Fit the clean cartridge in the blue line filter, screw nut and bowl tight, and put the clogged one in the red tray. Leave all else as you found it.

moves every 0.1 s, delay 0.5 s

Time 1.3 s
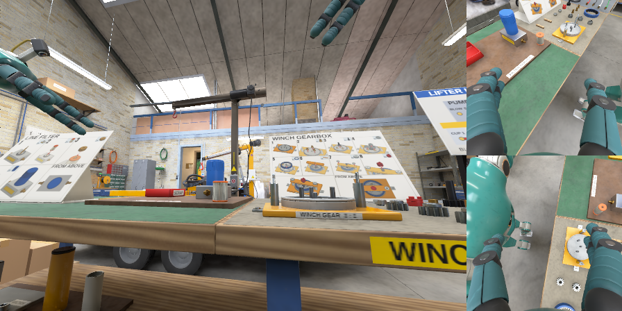C490 R538437294437578500499499600126t500425646i512574647m488574647e619446270 L423466329576557531537501407126t500575645i512426647m488426647e364487262 E508490

hold
R500498500 L500498500
R500493499e496500508 L500493500e501497503
R500487499e493498512 L500487499e502493504
R500482499501500500500e492492511 L500482499e502487504
R499477499e490487510 L499477499500500500500e502482504
R499474499e490484509 L500474499501500500500e502479503
R500476499e492482506 L500475500e501478502
R500478499e495482503 L500477500e501479501
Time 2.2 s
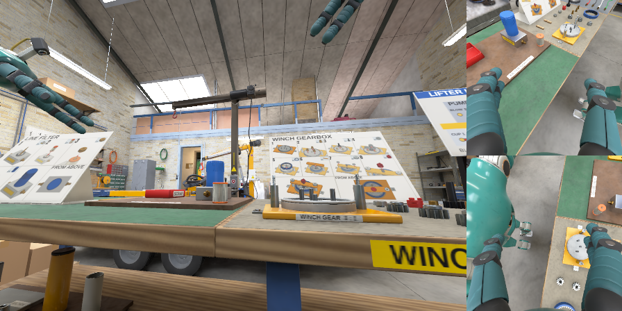C490 R538435293437578500498499600126t500425646i512574647m488574647e618447272 L423464329576557532537502407126t500575645i512426647m488426647e365487263 E508490

R500479500e496481501 L500478500e501479500
R500476500501500500500e495479500 L500477499e501478499
R500478499e496480499 L499478499e500479498
R500481499e496482499 L499480499501500500500e500481498
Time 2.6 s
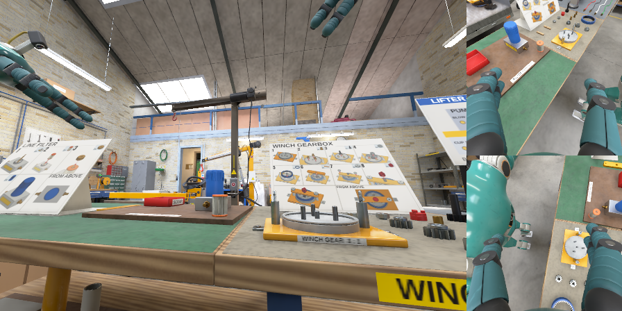C490 R537434293437578501499498600126t500425646i512574647m488574647e614451276 L423463329576557532537502407126t500575645i512426647m488426647e365488265 E508490

R500483499e497484499 L500482500e501483498
R500479499e496480498 L500479500e501480498
R500477499e496478496 L500477499e501477497
R499478499e496478495 L500478499e501476496
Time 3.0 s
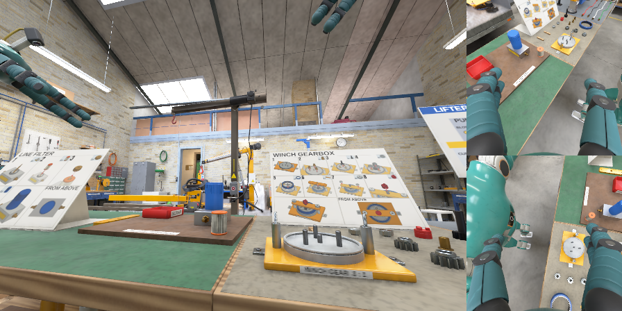C490 R536433292437578501498497600126t500425646i512574647m488574647e611452276 L422463328576557532537502407126t500575645i512426647m488426647e365488264 E508490

R499478499e496478494 L500477500e501475495
R500479500e496478492 L500478500e501475494
R501480501e496479491 L499480500e501476493
R501484502e495482490 L499485501e501478493
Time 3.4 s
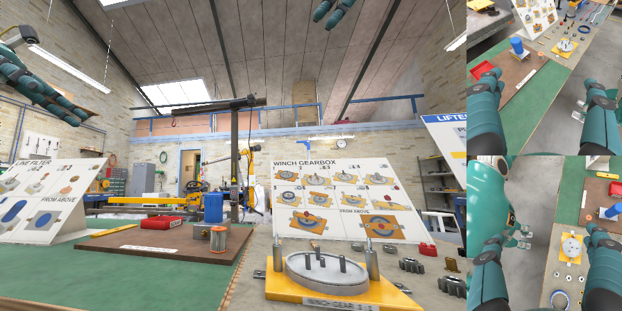C490 R537435289437578501498497600126t500425646i512574647m488574647e610455273 L422464324576556533538503407126t500575645i512426647m488426647e365490260 E508490

R500490503e496487490 L500491503499499500500e502482493
R500497505499500500500e496495495 L501498504498499500500e502490496
R501503505498500500500e497502501 L500504503
hold
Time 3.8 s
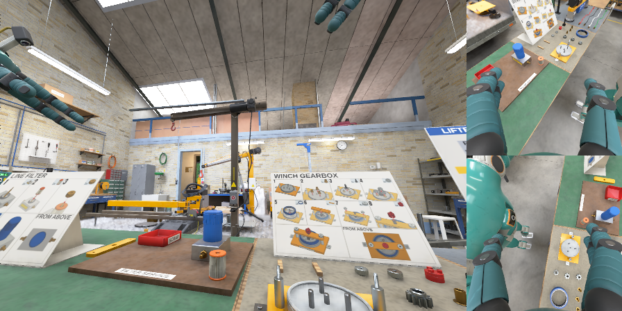C490 R538435290437578501498497600126t500425646i512574647m488574647e610455272 L424464326576556532537503407126t500575645i512426647m488426647e367489260 E508490

R500498500
hold
R500498498
E500551
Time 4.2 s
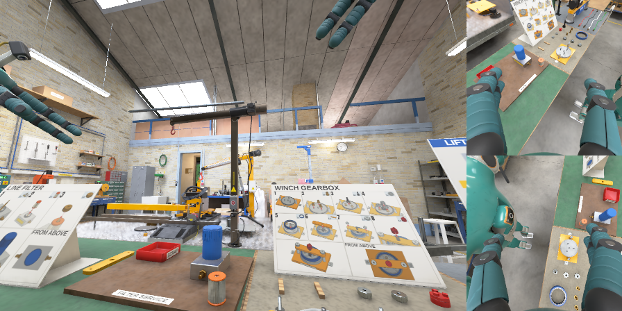C490 R537443288437578500498499600126t500425646i512574647m488574647e606460264 L423473324576557532538501407126t500575645i512426647m488426647e366492254 E508490

hold
L500499500
hold
hold
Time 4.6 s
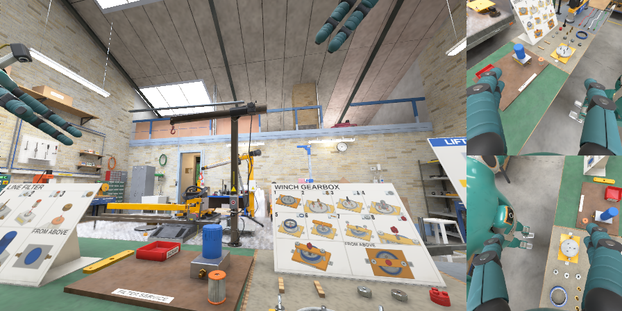C490 R537443289437578499498499600126t500425646i512574647m488574647e606461265 L422472324576557532538501407126t500575645i512426647m488426647e367492254 E508490

hold
B501501497
B503504486
B506509471
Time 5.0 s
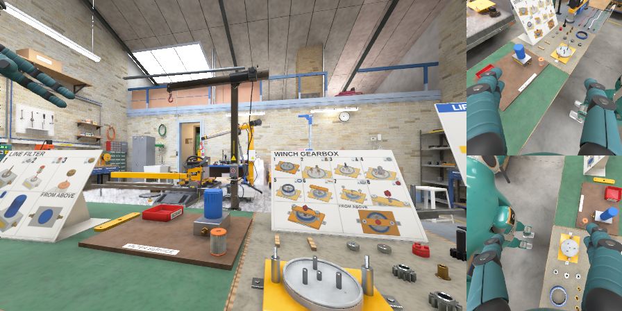C499 R537441288437578500498499600126t500425646i512574647m488574647e606459264 L422470323576557532538501407126t500575645i512426647m488426647e366490254 E508500

B509514455
B512518443
B515520434
B516521431
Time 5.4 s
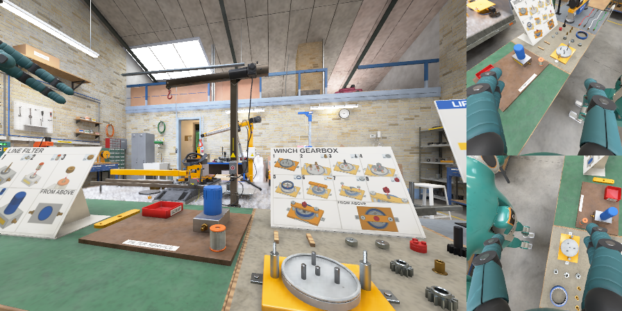C500 R537441287437578500499499600126t500425646i512574647m488574647e606458264 L423470323576557531537502407126t500575645i512426647m488426647e366490254 E508500

B515521431
B514519436
B512517445
B509513457
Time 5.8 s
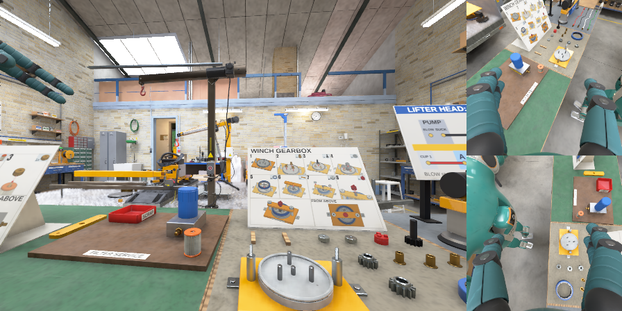C500 R539441290437578502501499600126t500425646i512574647m488574647e607459266 L426470329577557530535501406126t500575645i512426647m488426647e368490257 E508500

B506508472
L501499499 B502503488
hold
hold
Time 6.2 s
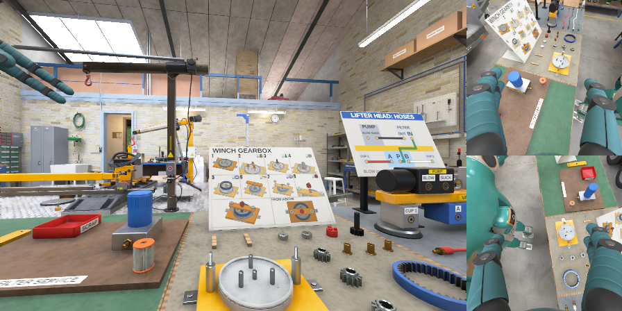C500 R539440288437578501500499600126t500425646i512574647m488574647e607458265 L425470325576557531536501407126t500575645i512426647m488426647e368489253 E508500

hold
hold
hold
hold
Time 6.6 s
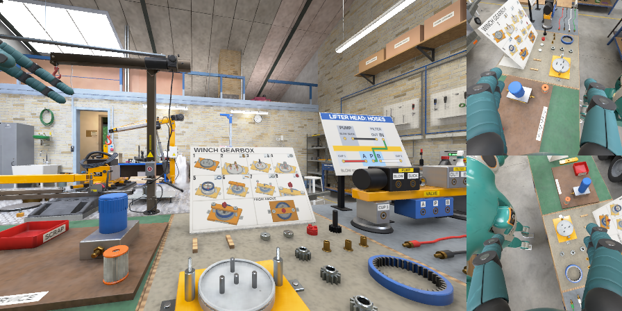C500 R536441284437578500499499600126t500425646i512574647m488574647e605459260 L422471320576557531537501407126t500575645i512426647m488426647e365491251 E508500

hold
R500500500 L500500500 E508504
E532515
E565530
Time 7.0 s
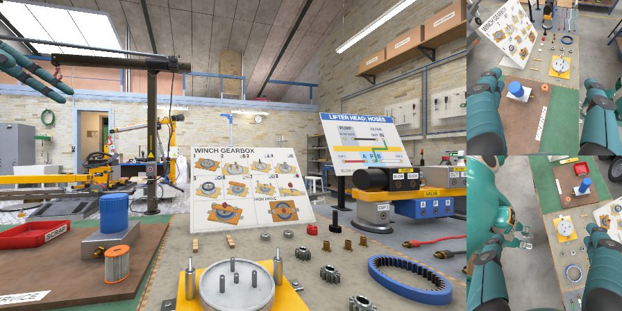C500 R536441284437578500499499600126t500425646i512574647m488574647e605459260 L422471320576557531537501407126t500575645i512426647m488426647e365491251 E508500

E595544
E612552
E610551
E589541
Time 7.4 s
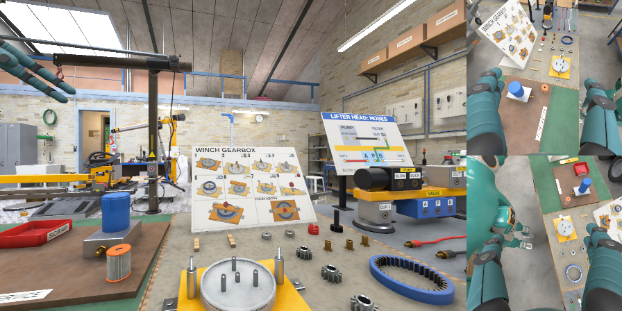C500 R536441284437578500499499600126t500425646i512574647m488574647e605459260 L422471320576557531537502407126t500575645i512426647m488426647e365491252 E509500

E555525
hold
hold
hold
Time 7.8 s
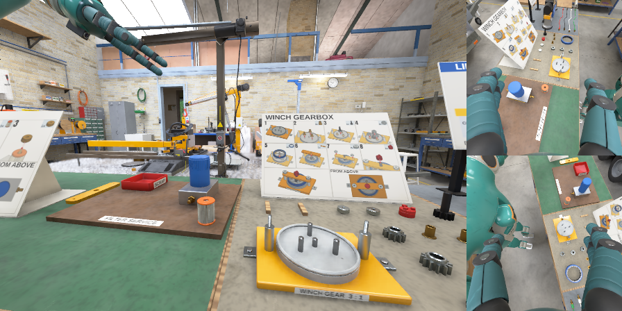C509 R554437271440578520530499595126t500425646i512574647m488574647e612455227 L457467341582557506506501400126t500575645i512426647m488426647e382487293 E531511

hold
hold
hold
L501501501500500501500
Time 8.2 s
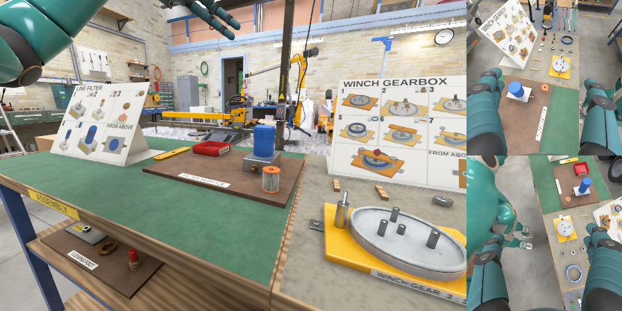C517 R564434253450578538559499581126t500425646i512574647m488574647e605452193 L495464351580557480474501403126t500575645i512426647m488426647e408484329 E546517

L503502503501500502500t500499500i500501500m500501500
L506504505502500503500t500495502i500504502m500504502
L508507507502501505500t500497500i500503500m500503500
L511509509503501507500t500495501i500504501m500504501
L514511511504501508500t500488504i500509503m500509503
L515513513505502509500t500498500i500501500m500501500
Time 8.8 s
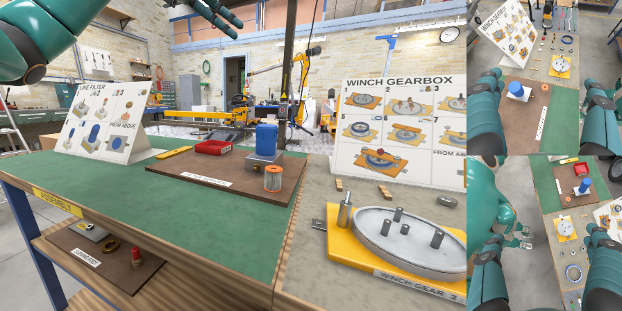C518 R564434253450578538560499580126t500425646i512574647m488574647e605452192 L496464351579558479473501404126t500575645i512426647m488426647e409483330 E546517

L515515514506502510500t500492501i500506501m500506501
L515515513507503511500t500505497i500497498m500497498
L514516512507504511500t500501498i500500498m500500498
L513517511507505510500t500501498i500500498m500500498
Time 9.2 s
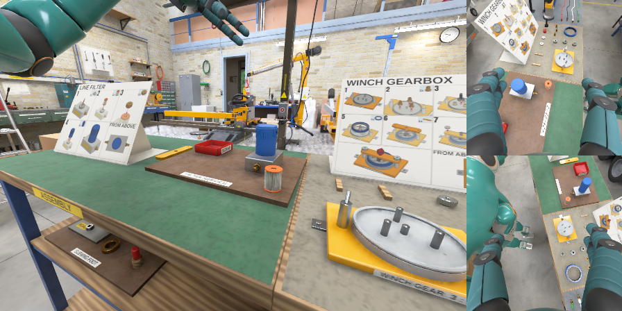C518 R565434253450578538560499580126t500425646i512574647m488574647e605452192 L500467354573565480472503404123t500570647i512430648m488430648e412480332 E546517

L512518511508506510500t500497499i500506499m500506499
L511518510508506510500t500496499i500504499m500504499
L511517509507507510500t500496500i500504500m500504500e519494504
L511517509507507511500i500505500m500505500e518490503
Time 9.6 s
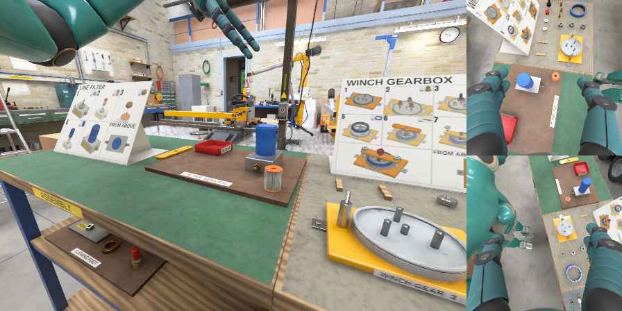C518 R565434253450578538560499580126t500425646i512574647m488574647e605452192 L506474360562577483466507406115t500566647i512434648m488434648e420475335 E546517

L510517509507507511500t500497500i500505500m500505500e518489502
L510517509506507510500i500505500m500505500e519492502
L510519510506507510500t500494500i500505500m500505500e521493502
L511520510505508511500t500497500i500505500m500505500e522494501
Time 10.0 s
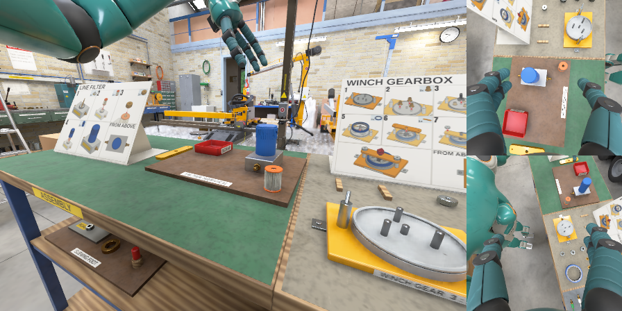C518 R565434253450578538560499580126t500425646i512574647m488574647e605452192 L511482364548587487456511411107t500563646i512439647m488438647e430473338 E546517

L511516509505508511500t500494500i500505500m500505500e522490500
L511518509505508511500t500498500i500505500m500505500e524494500
L510517509505508510500t500494500i500505500m500505500e524495499
L510517508504507510500t500498500i500505500m500505500e524497498
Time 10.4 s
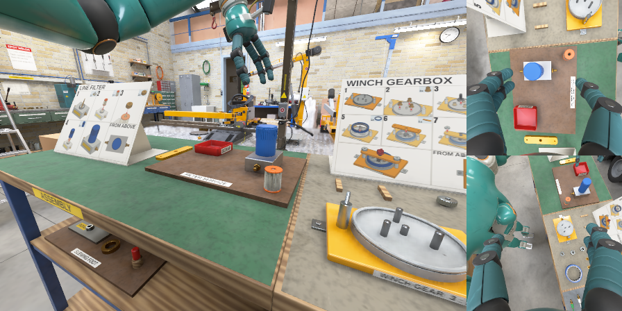C517 R564434253450578538560499580126t500425646i512574647m488574647e605452192 L515490368532594491445511417099t500559646i512444647m488444647e438470339 E546517

L509514508504506509500t500497500i500504500m500504500e522495497
L507513506503505507500t500497500i500503500m500503500
L506509505502504505500t500496500i500502500m500502500
L504508503501503504500t500496500
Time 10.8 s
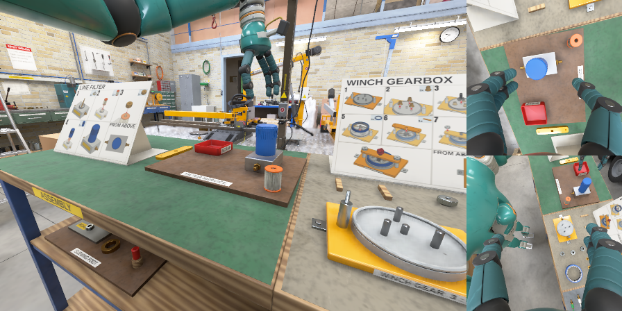C517 R564434251450578538560499580126t500425646i512574647m488574647e605452191 L519498371516599495434507425088t500555646i512449647m488449647e448466338 E546517

L503504502501502503500t500498500i500502500m500502500
Lt500493500i500507500m500507500
Lt500498500i500501500m500501500
Lt500496500i500503500m500503500
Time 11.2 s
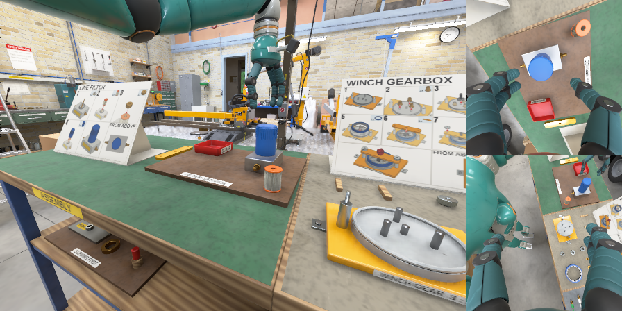C518 R564434253450578538560499580126t500425646i512574647m488574647e605452192 L522504376504600499427502432080t500551646i512454646m488454646e458465338 E546517

Lt500501500i500497500m500497500
hold
hold
Lt500501500
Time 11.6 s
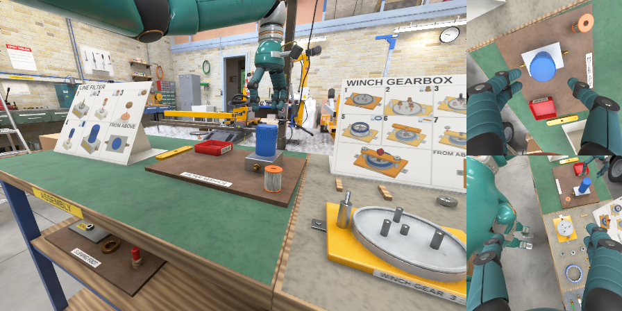C518 R565434253450578538560499580126t500425646i512574647m488574647e605452192 L523505376500600500425500434071t500546646i512458647m488458647e462465338 E546517

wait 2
L500502500
L501504501t500499500i500501500m500501500
L501508501
L501512501t500500499
L501517501t500496500i500503500m500503500
L501519501t500497500
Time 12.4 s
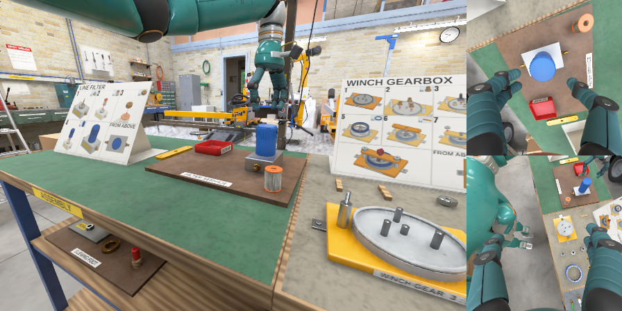C518 R565434253450578538560499580126t500425646i512574647m488574647e605452192 L523505376500600500425500433073t500546646i512455647m488455647e462465338 E546517

L501521501t500494500i500505500m500505500
L500520500t500499500i500502500m500502500
L500518500t500496500i500503500m500503500
L500514500t500501500i500501500m500501500
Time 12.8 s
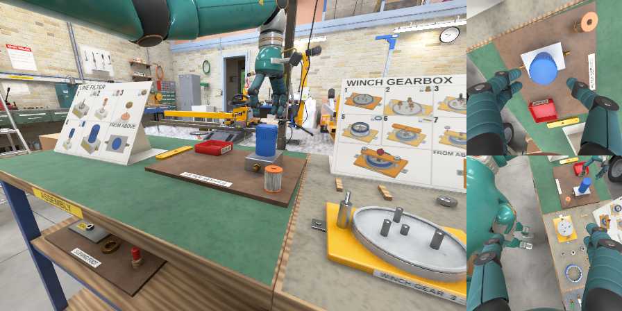C518 R565434253450578538560499580126t500425646i512574647m488574647e605452192 L523509377500600500425500433072t500545646i512456647m488456647e462467338 E546517

L500510500
L500507500t500496500i500504500m500504500
Lt500489500i500512500m500512500
Lt500491499i500506499m500506499
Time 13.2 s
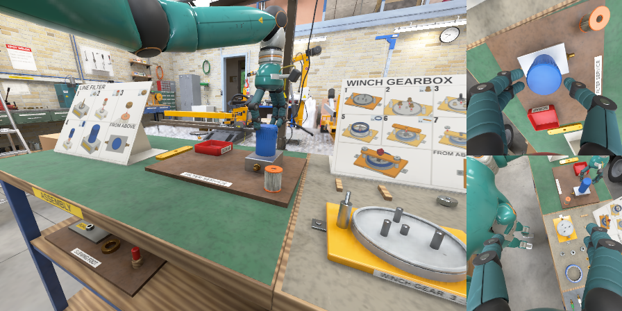C518 R565434253450578538560499580126t500425646i512574647m488574647e605452192 L524518377500600500425500434064t500541645i512460647m488460647e461471338 E546517

Lt500499500i500502500m500502500
Lt500490498i500507499m500507499
L500503501t500477494i500517497m500518497
L500505501t500465488i500527493m500527493
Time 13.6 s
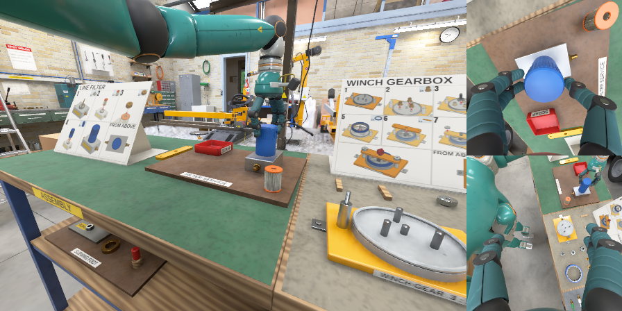C518 R564434253450578538560499580126t500425646i512574647m488574647e605452192 L524522377500600500425500434060t500539645i512462647m488462647e460473338 E546517

L500508500t500465486i500526492m500527492
L500510501500498500500t500464486i500527492m500527492
L500510501499488500500t500465487
L500509501499476501500
L500509501499469501500
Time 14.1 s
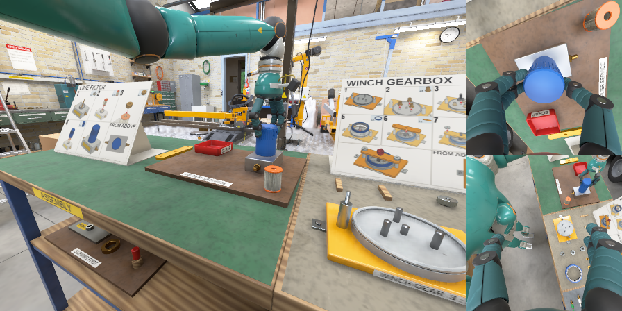C518 R564434253450578538560499580126t500425646i512574647m488574647e605452192 L524522377500600500425500434050t500535645i512468646m488467646e460473338 E546517

L500509501500467501500
L500509501500467501500
L499509501499469500500
L499509501499480500500
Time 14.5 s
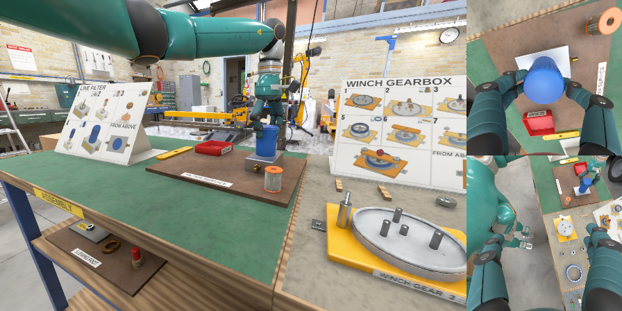C517 R565435253450578538560499580126t500425646i512574647m488574647e605452192 L524523377501600500433501425049t500533645i512468646m488467646e460474338 E546517

hold
hold
L500507501499476501500
L500504501499452501500
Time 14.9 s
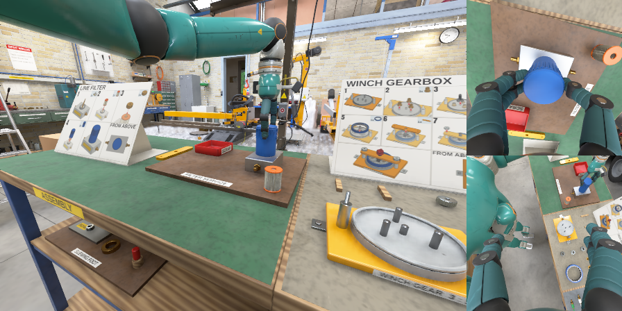C517 R565434253450578538560499580126t500425646i512574647m488574647e605452192 L524523377500600501474501404049t500534645i512468646m488467646e460474338 E546517

L499501501499443501500
L499499501499442500500
L499499501499442500500
L499499500499442500500
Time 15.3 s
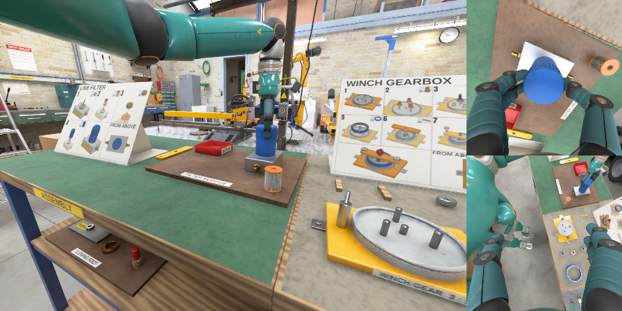C517 R565434253450578538560499580126t500425646i512574647m488574647e605452192 L524523377501600501488501401049t500534645i512468646m488467646e460474339 E546517

L499499500500442500500
L499499500500442500500
L499499500500443500500e501505500
L499499500499443499500
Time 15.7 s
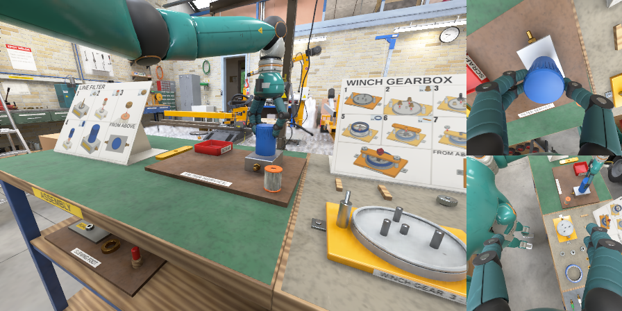C517 R564434251450578538560499580126t500425646i512574647m488574647e605452191 L524522376500600500557500418049t500534645i512468646m488468646e460474337 E546517

L500499499499442499500
L500499499500442500500
L500499499500443500500
L500499499500443500500
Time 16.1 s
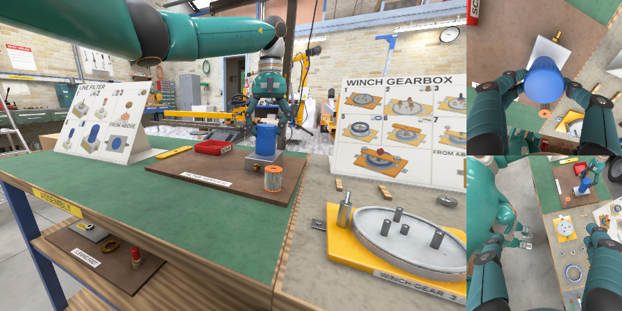C518 R564434253450578538560499580126t500425646i512574647m488574647e605452192 L524522377499600500600501499049t500534645i512468646m488468646e461475338 E546517

L500499499500442500500
L500499499500442500500
L500499499500443500500
L500499499500443500500
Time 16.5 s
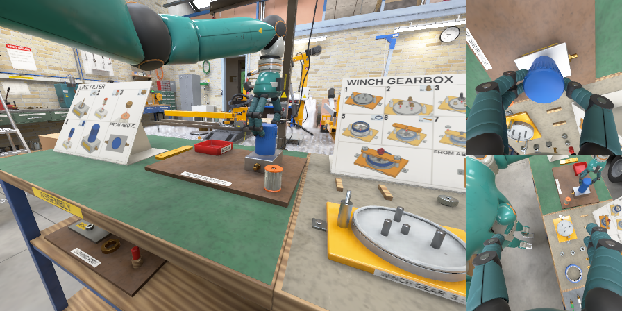C517 R564434251450578538560499580126t500425646i512574647m488574647e605452191 L523522376499600500567500574049t500534645i512468646m488468646e461476336 E546517

L501499499500443500500e502507499
L501499499500443500500
L501499499500443500500
L500499500500442500500
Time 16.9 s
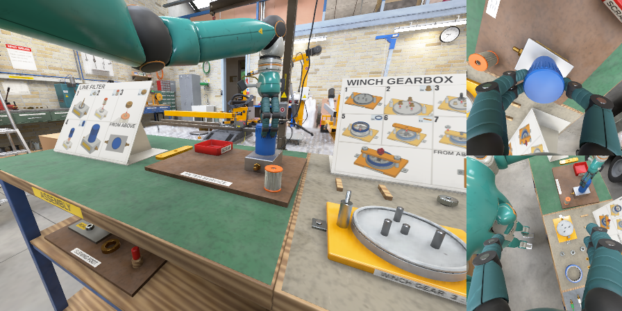C517 R564434251450578538560499580126t500425646i512574647m488574647e605452191 L523522376499600500499500600049t500534645i512468646m488468646e461477336 E546517

L500499500500442500500
L500500500500446500500t500473492i500520495m500521495
L501500500500466500500t500491498i500507499m500507499
L501500500500487501500t500501500i500499500m500499500
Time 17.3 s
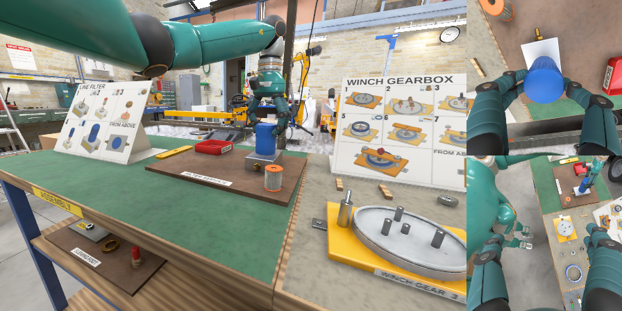C517 R564434251450578538560499580126t500425646i512574647m488574647e605452191 L523522376500600500418500558049t500534645i512468646m488468646e462479336 E546517

L500500500t500502500i500498500m500498500
L500500500500504500500t500502500i500497500m500497500
L500500500500525500500t500503500i500496500m500496500
L500500500500548500500t500504500i500494500m500495500
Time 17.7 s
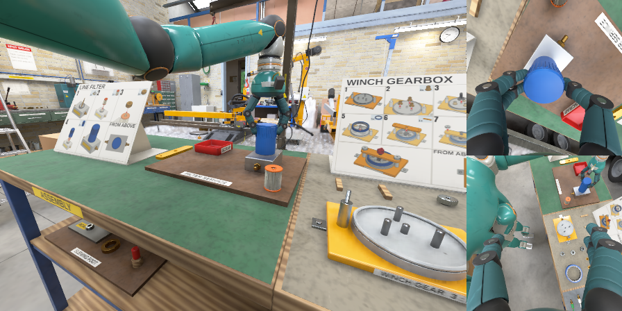C517 R564434251450578538560499580126t500425646i512574647m488574647e605452191 L523522376500600500401500489049t500534645i512468646m488467646e462480336 E546517

L500500500500558500500
L500500500500560500500t500502500i500497500
L500500500500561500500
L499500500501561500500
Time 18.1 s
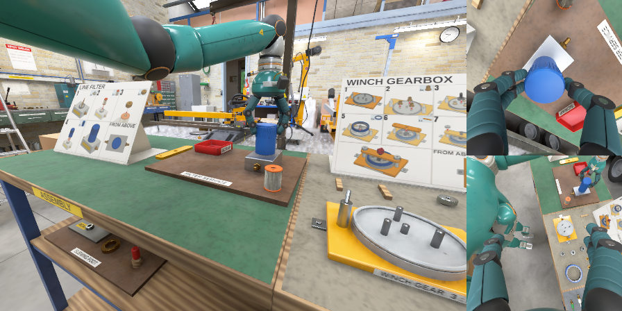C517 R564434251450578538560499580126t500425646i512574647m488574647e605452191 L523521376500600500401500484055t500538645i512466646m488465647e462480336 E546517

L499500500500560500500
L500500500500560500500
L501500500500560499500
L500500500500560500500
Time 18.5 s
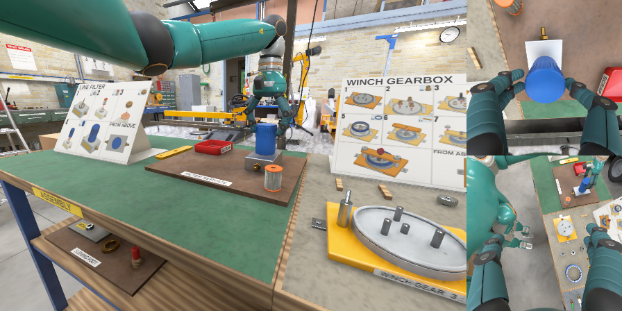C517 R564434251450578538560499580126t500425646i512574647m488574647e605452191 L524521376500600500423500564063t500541645i512461646m488461647e462479336 E546517

L500499500501561500500
L500500500500561500500e500500499
L500500500500560500500
L500500500500560500500
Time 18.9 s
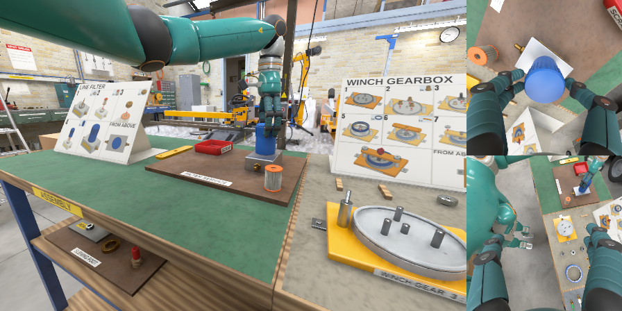C517 R564434251450578538560499580126t500425646i512574647m488574647e605452191 L523521376500600500501500600063t500541645i512461646m488461647e461477337 E546517

L500500500500561500500
L500500500500561499500
L500500500500560499500
L500499500501560500500
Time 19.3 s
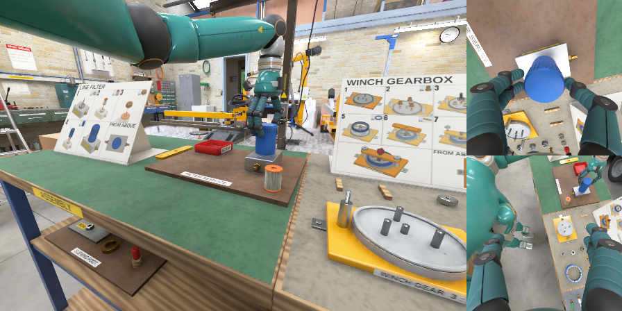C517 R564434251450578538560499580126t500425646i512574647m488574647e605452191 L523521376500600500571500570063t500541645i512461646m488461647e461476337 E546517

L500499500501561500500
L500500500500561500500
L500500500500560500500
L500500500500560500500
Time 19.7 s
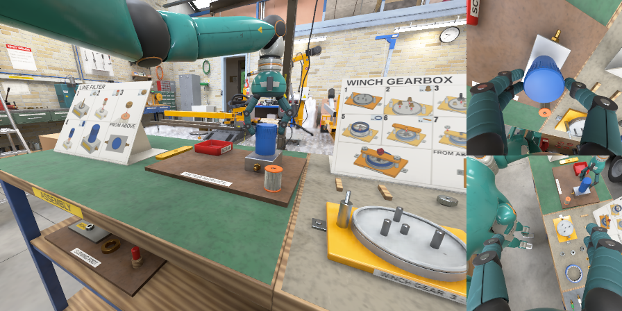C517 R564434251450578538560499580126t500425646i512574647m488574647e605452191 L523522376500600500599500488063t500541645i512461646m488461647e461475337 E546517

L500500500500560500500
L500500501500561500500
L500500500500561500500
L500500500500556500500t500496500i500504500m500504500
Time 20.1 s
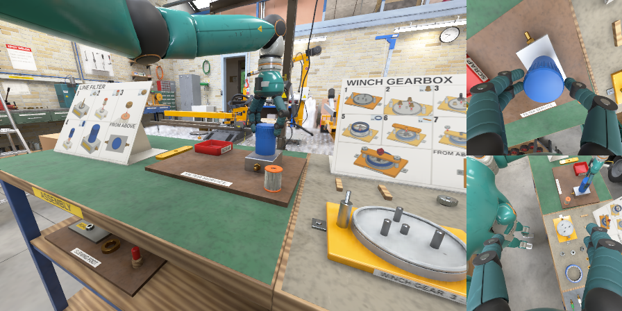C517 R564434251450578538560499580126t500425646i512574647m488574647e605452191 L523522376500600500544500410063t500541645i512461646m488461647e460473337 E546517

L500500500500535500500t500488500i500511500m500511500
L500500500500513500500t500491499i500506499m500507499
Lt500498500i500502500m500502500
Lt500493499i500505499m500505499
